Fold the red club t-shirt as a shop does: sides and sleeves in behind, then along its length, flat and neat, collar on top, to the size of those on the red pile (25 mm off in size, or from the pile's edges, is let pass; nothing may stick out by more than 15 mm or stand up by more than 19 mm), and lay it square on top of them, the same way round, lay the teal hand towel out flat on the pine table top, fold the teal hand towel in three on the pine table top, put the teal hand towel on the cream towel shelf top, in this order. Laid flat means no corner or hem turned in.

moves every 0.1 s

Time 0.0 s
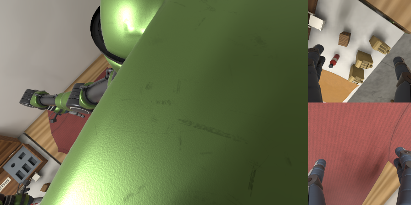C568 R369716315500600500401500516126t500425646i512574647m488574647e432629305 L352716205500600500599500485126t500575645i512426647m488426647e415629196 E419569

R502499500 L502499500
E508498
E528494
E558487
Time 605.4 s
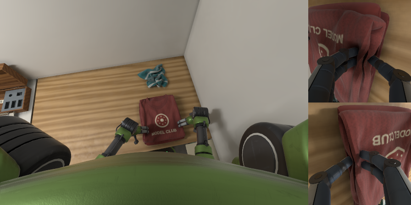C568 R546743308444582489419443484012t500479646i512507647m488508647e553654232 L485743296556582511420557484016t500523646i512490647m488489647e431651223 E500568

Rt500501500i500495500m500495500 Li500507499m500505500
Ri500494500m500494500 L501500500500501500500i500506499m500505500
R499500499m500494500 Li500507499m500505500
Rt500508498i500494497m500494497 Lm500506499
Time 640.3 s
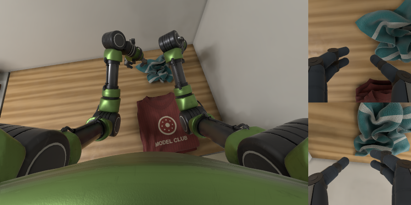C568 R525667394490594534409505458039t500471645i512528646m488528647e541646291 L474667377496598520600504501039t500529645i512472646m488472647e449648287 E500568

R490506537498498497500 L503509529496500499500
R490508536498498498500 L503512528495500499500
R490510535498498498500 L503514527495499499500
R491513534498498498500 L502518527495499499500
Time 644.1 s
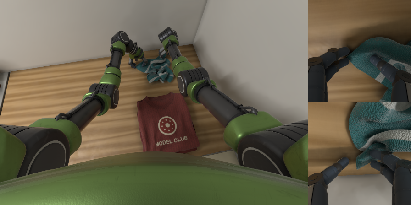C568 R519697421476595520411487457040t500471645i512528646m488528647e537621321 L473699399502600503600498502039t500529645i512472646m488473646e449633311 E500568

R498501497499500504500 L503501499
R497502497499500505500t500505500i500495500m500495500 L504501498t500496500i500505500m500504500
R498501497499500505500t500505500i500495500m500495500 L504501498t500496500i500505500m500504500
R497501496499500505500t500505500i500495500m500495500 L505501499t500496500i500505500m500504500
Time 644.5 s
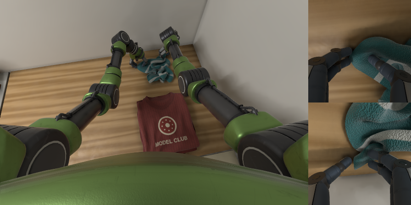C568 R518697421471594519412482457028t500477645i512523646m488522647e538621321 L474699399502600503600498502030t500524645i512478646m488476646e449633311 E500568

R497501496499500504500t500505500i500495500m500495500 L505501499t500496500i500505500m500504500
R497501496500500504500t500505500i500496500m500495500 L505501499t500496500i500505500m500504500
R497501496500500503500t500505500i500496500m500495500 L504501499t500496500i500505500m500504500
R497501496t500505500i500496501m500495500 L504501499i500505500m500504500
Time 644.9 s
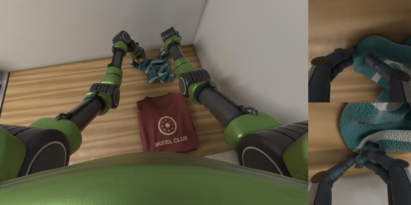C568 R517698420467592518413477457016t500483645i512517646m488516647e539623320 L476699399502600503600498502020t500519645i512484647m488481646e450633311 E500568

R497500497t500505500i500497501m500495500 L504501498t500497501i500505500m500504501
R497500497t500505500i500496501m500495500 Lt500497501i500505500m500504501
R498500497t500505500i500496500m500495500 L503501499t500497501i500505500m500504500
Rt500505500i500496500m500495500 Lt500496500i500505500m500506500
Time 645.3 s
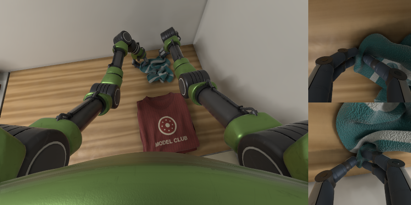C568 R515697420466592518413476457006t500488646i512512646m488511647e539623320 L477698399502600503600498502011t500515645i512489647m488485647e450633311 E500568

Rt500506500i500496500m500495500 Lt500495500i500505500m500506500
Rt500506499i500495500m500495499 Lt500495500i500506500m500505500
Rt500502499i500499500m500494500 Lt500495500i500506499m500506499
Rm500494500 Lt500500499i500507499m500506499
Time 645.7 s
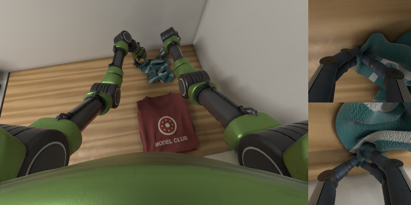C568 R515697420466592518413476457003t500490647i512512647m488507647e538623320 L477698399502600503600498502004t500512646i512493648m488489647e450633311 E500568

Ri500500499m500493499 Li500507499m500507500
Rt500509496i500494498m500495497 Lt500500499
Rt500520490i500486494m500487492 Lm500507499
Rt500529483i500479491m500479488 L501502498t500499500
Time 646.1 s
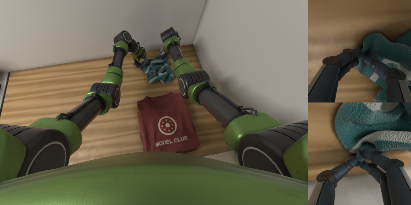C568 R515697420466592518413476457001t500490646i512511646m488506647e539623320 L477698399502600503600498502004t500515646i512496648m488493648e451633311 E500568

Rt500530481i500477489m500477487 Lt500488495i500512494m500511495
Rt500529482 Lt500478489i500520489m500518490
Ri500479490 Lt500470483i500526485m500524486
Li500525485
Lt500472484
R501500498 L500500498
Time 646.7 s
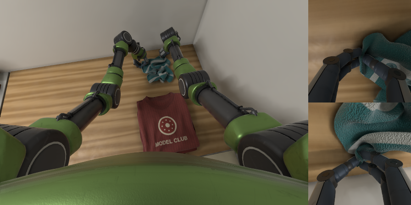C568 R515697420466592518413476457000t500492645i512509645m488505647e538623319 L477699399502600503600498502000t500513645i512497647m488495646e450633311 E500568

R501498498 L499498498
R501494497501500499500 L499494498
R502489496501500498500 L498488498501501501500
R502485496502500497500 L498483498502501502500
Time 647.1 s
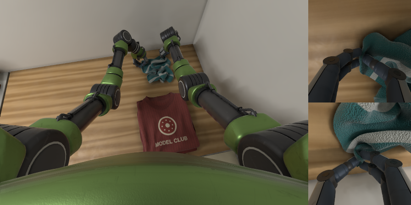C568 R516695419467593519412478457000t500492645i512508645m488505647e539625317 L476696398501600504600499501000t500513645i512497647m488495646e450633310 E500568

R502482496503499497500 L497481497503501502500
R501481495504499497500 L497480497504502502500
R502478493505499496500 L496477496505503502500
R502473493507498496500 L495472496507504503500
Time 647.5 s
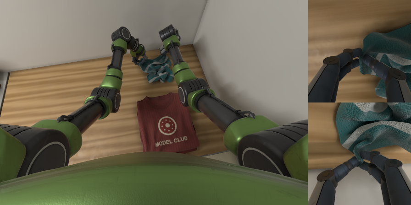C568 R516688417471593523412484455000t500492645i512508645m488505647e539629313 L475689398499600509600501498000t500513645i512497647m488495646e450636307 E500568

R503469490510496495500 L494468494510506504500
R504466487512495494500 L494465493514509505500
R504466485514494493500 L494465492515512505500
R504468486515493493500 L494467491516513506500
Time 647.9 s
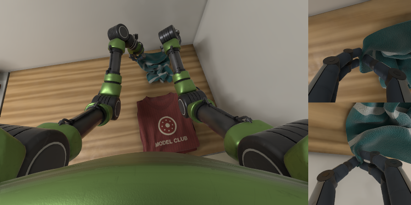C568 R518677414476590535414497449000t500492645i512508645m488505647e540637304 L473677396495597525599508488000t500513645i512497647m488496646e450640301 E500568

R504471487515493494500 L494470491515513507500
R504473488515492494500 L495473492515512508500
R504474488514493494500 L496473493515512509500m500522488
R504474488515493493500 L496473492515512509500
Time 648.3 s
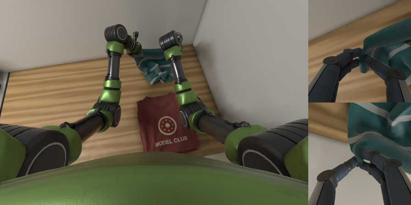C568 R519667410479585549420513442000t500492645i512508645m488505646e541644294 L471667395491589544595521476000t500513644i512497647m488496646e450644294 E500568

R503472488515493493500 L497473492514512510500
R503472488515493493500 L497472492514512510500
R503471488516493493500 L497471493514511511500
R503471489516493492500 L496470493515510511500
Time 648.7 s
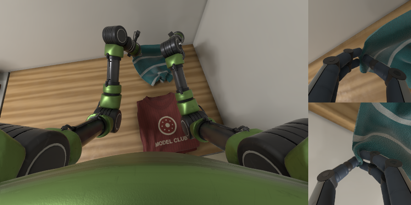C568 R520657407481576562427531439000t500492645i512509646m488505646e543649285 L470657393488579560587537468000t500513644i512497647m488496646e450647290 E500568

R503471489517493492500 L497471493515510512500
R504471489517493491500 L497471493515510512500t500473485
R504471490517493491500 L497471493514509513500
R504471490517494491500 L497471493514508513500
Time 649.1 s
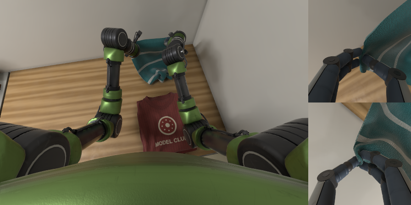C568 R521646404482564575436550442000t500492645i512509646m488505646e546652277 L469647391486565575576555466000t500513644i512497647m488496646e451649285 E500568

R505471491518494491500 L497471494514507514500
R505472491518494490500 L497472494514507514500
R505472491518494490500 L497472494514507515500
R504473491518495490500 L498472494513506515500
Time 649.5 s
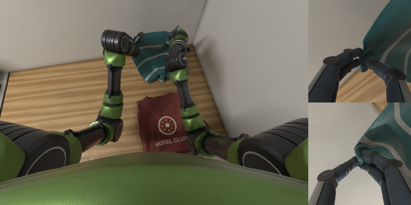C568 R521636401482549586447568450000t500492645i512509646m488505646e548654270 L468636390484548586562573471000t500513644i512497647m488496646e452650281 E500568

R504477492516496492500 L498477495511504513500
R504483495512498493500 L498482497509503510500
R504490497507499496500 L497490498
L497495499
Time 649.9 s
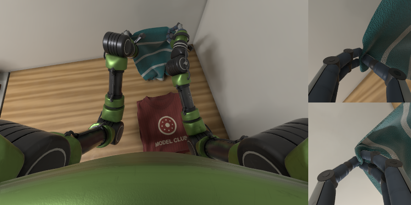C568 R522630399482538591453578458000t500492645i512509646m488505646e550655266 L468630389483538591553581476000t500513644i512497647m488496647e452651279 E500568

R503499500 L497499499501499501500
hold
R503501500500501499500
hold
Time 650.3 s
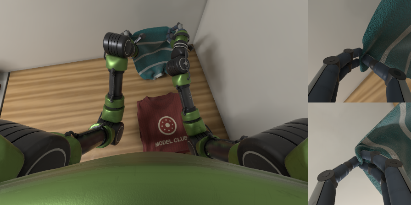C568 R522630399482537591454578458000t500492645i512509646m488505646e550655265 L469630389483537591552582476000t500513644i512497647m488496647e452651279 E500568

hold
hold
hold
hold
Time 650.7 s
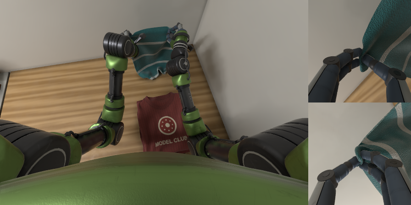C568 R522630399482537591454578458000t500492645i512509646m488505646e550655265 L469630389483537591552582476000t500513644i512497647m488496647e452651279 E500568

hold
R503499500 L497499499
R503496500e500496501 L497496499e500496501
R503491500e500491501 L497491499e500490501
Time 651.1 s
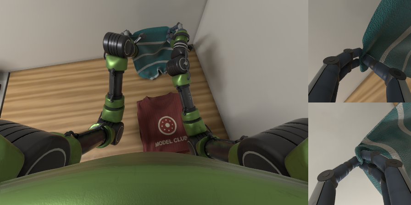C568 R522630399482537591454578458000t500492645i512509646m488505646e550655265 L468630389483537591552582476000t500513644i512497647m488496647e452652279 E500568

R503485500e500484501 L497485499e500484501
R504480500e500479501 L497479499e500479501
R504474500e500476502 L497473499e500475503
R504469500e499474504 L498468499e501473506
